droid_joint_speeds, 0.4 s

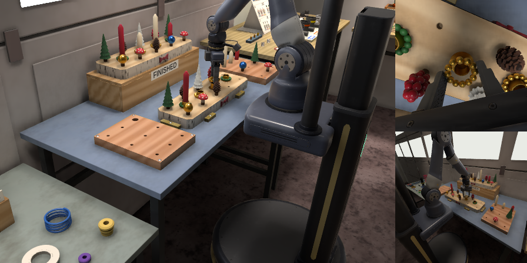R joints 11 30 111 0 40 -49, 399 -64 87, 0 0 -100, -62 78 0, 48. Torso joints 522. Base. Camera -281 1282 680, 42 -76 -49, -86 -50 4

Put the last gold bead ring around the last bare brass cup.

[-0.01, 0.06, 0.01, 0.00, -0.06, 0.01, 0.65, 0.000, 0.000, 0.000, 0.000]
